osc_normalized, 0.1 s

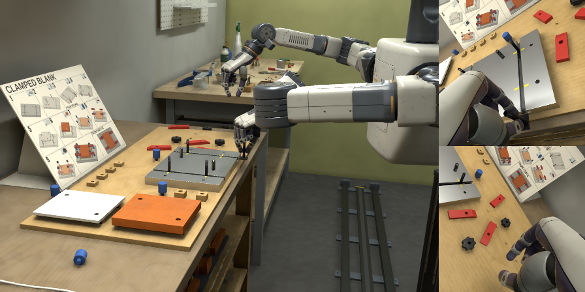R 482 -468 176, 0 0 -100, 94 34 0, 7, tips 15 31 125, 15 62 126, 6 43 74, -10 40 66, -21 40 59. L 446 -198 63, 6 -2 -100, -99 -10 -6, 0, tips 15 -38 124, 16 -57 125, 6 -44 65, -10 -42 57, -22 -41 52. Base. Camera 493 1222 494, 2 -96 -29, -100 -3 3

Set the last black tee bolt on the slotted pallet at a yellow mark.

[0.000, 0.000, 0.000, 0.000, 0.000, 0.000, 0.86, 0.000, 0.000, 0.000, 0.000, 0.000, 0.000, 0.000, 0.000, 0.000, 0.000, 0.000, 0.000, 0.000, 0.000, 0.000, 0.020, -0.006, -0.009, 0.000, 0.007, 0.000, 1.00, 0.000, 0.000, 0.000, 0.000, 0.000, 0.000, 0.000, 0.000, 0.000, 0.000, 0.000, 0.000, 0.000, 0.000, 0.000, 0.000, 0.000, 0.000]
